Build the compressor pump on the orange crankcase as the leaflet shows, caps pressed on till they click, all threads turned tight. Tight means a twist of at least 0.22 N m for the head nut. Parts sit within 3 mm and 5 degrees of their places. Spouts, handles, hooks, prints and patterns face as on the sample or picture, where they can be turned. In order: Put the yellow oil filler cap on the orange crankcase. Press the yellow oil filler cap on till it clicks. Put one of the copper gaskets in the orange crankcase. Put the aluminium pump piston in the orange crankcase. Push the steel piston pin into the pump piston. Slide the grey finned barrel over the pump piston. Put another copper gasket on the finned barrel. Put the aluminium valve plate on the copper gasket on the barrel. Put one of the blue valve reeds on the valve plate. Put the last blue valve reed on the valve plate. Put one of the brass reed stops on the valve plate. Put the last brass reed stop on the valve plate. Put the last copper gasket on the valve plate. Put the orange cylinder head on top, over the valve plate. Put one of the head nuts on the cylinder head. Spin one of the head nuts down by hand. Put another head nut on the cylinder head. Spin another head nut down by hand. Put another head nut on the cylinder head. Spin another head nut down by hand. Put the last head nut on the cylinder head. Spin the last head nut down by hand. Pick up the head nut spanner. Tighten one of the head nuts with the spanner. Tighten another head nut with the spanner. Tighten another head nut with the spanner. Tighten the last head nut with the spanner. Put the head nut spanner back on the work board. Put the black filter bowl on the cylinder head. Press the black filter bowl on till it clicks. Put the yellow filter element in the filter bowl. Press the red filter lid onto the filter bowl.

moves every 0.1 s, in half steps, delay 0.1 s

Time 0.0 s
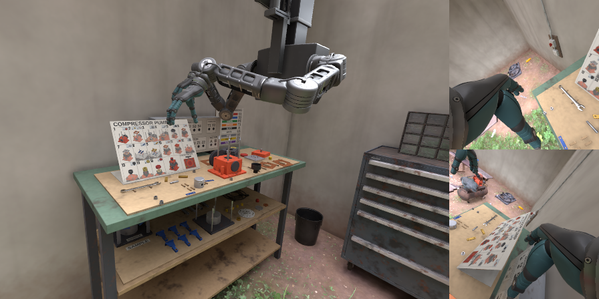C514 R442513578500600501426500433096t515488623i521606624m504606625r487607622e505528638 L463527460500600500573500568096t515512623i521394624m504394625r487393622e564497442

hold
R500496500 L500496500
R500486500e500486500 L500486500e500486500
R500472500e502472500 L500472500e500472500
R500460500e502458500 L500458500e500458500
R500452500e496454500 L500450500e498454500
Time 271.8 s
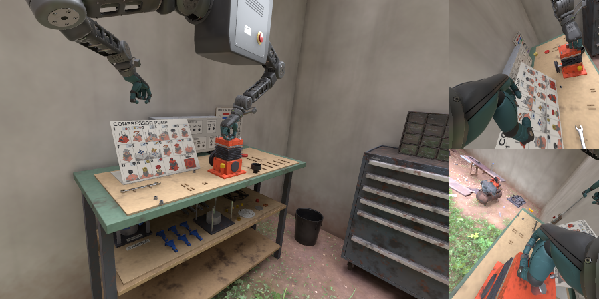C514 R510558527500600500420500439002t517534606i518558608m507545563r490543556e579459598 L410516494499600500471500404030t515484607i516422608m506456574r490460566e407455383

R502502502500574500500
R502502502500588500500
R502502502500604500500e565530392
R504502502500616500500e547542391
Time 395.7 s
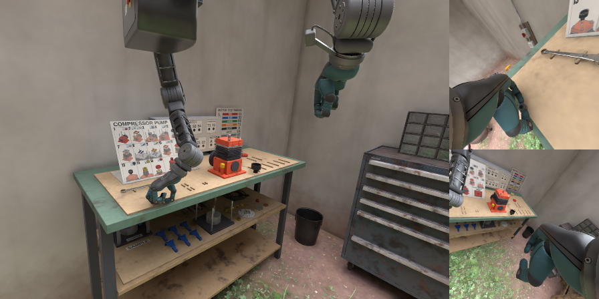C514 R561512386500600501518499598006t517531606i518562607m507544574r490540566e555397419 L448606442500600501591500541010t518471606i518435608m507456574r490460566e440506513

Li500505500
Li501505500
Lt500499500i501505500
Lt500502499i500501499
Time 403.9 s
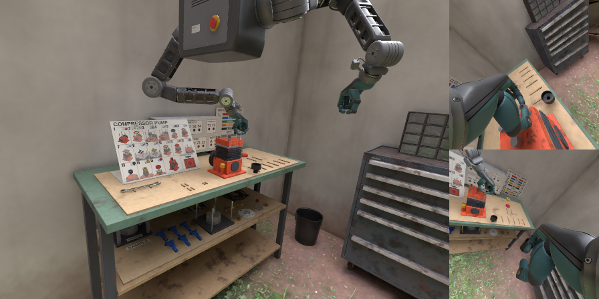C514 R614512455499600500494499600006t517531606i518562607m507544574r490540566e601397486 L524552542499600501427500432002t519466606i519442607m507455562r490457556e415497529

L498508498
L498508500
L500508500
L500510500
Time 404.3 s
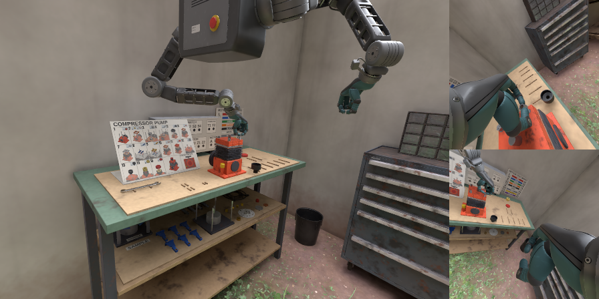C514 R614512455499600500494499600006t517531606i518562607m507544574r490540566e601397486 L524554541499600501427500432002t519466606i519442607m507455562r490457556e415497529

L502510500
L502510500
L500512500
L498514500
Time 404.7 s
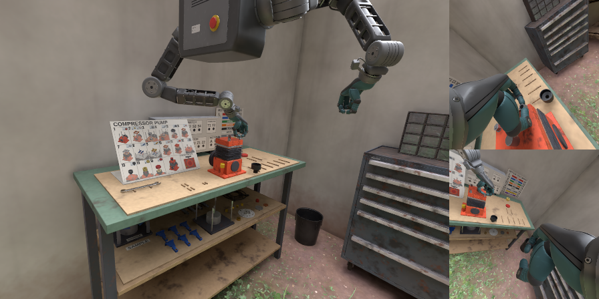C514 R614512456499600501494499600006t517531606i518562607m507544574r490540566e601397486 L524556541499600501427500432002t519466606i519442607m507455562r490457556e415497529

L500510500
hold
hold
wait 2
L500502498500546500500
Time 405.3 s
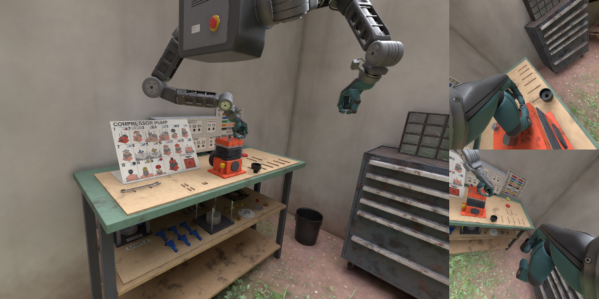C514 R614512456499600501494499600006t517531606i518562607m507544574r490540566e601397486 L524557541499600501427500432002t519466606i519442607m507455562r490457556e415497529

L502500498500594500500
L500500502500618500500t500496499
L500500500500618500500
L500500500498610500500
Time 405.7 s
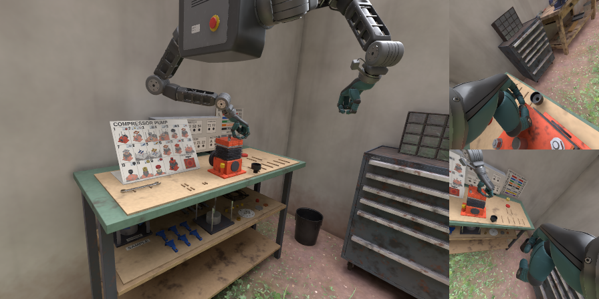C514 R614512456499600501494499600006t517531606i518562607m507544574r490540566e601398486 L525557541499600502403500477003t519466606i519442607m507455562r490457556e414491553

L500500502498604500500
L500500504498598500500
L500500504500596500500
L500500504500596500500
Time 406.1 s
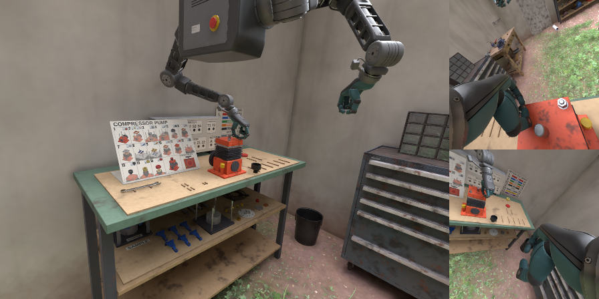C514 R614512455499600500494499600006t517531606i518562607m507544574r490540566e601397486 L525557540500600501413499548003t519467606i519442607m507455562r490457556e425478581

L502500502500604502500
L502500502500612502500
L502500502498616500500
L502500500498618500500
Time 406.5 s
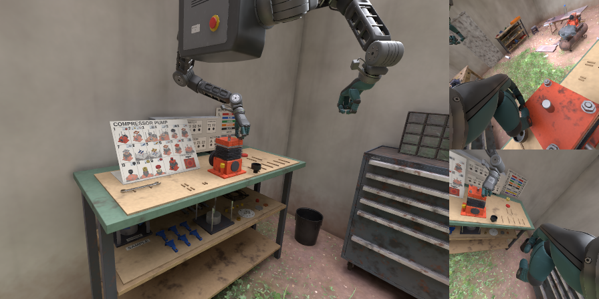C514 R614512455499600500494500600006t517531606i518562607m507544574r490540566e601397486 L525557540500600502475498597003t519466607i519442607m507455562r490457556e446478590

L502500500500620502500
L504500500500620502500
L502500498500620502500
L502500498500620500500
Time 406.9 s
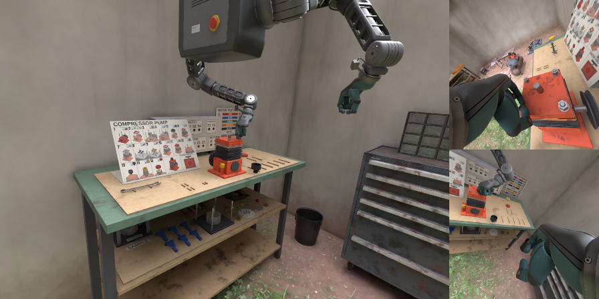C514 R614512456499600500494500600006t517531606i518562607m507544574r490540566e601397486 L525557540500600501554499584003t520466606i519442607m507455562r490457556e467480589

L502500498500620502500
L502500498500620502500
L502500496500620502500e594472490
L500500496500620502500e606442499
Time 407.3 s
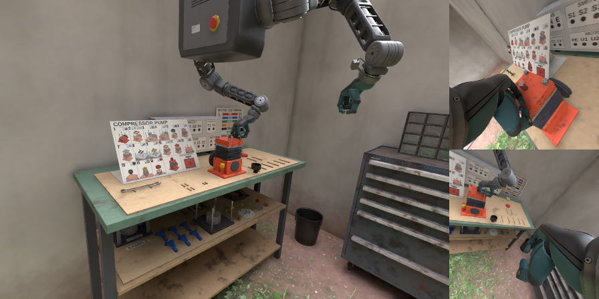C514 R614512456499600500494500600006t517531606i518562607m507544574r490540566e601397486 L525557540500600501596500527003t520466606i519442607m507455562r490457556e480480587

L500500498500620502500e604434497
L500500500500612502500e592436490
L498500500500574502500
L498500498498532500500
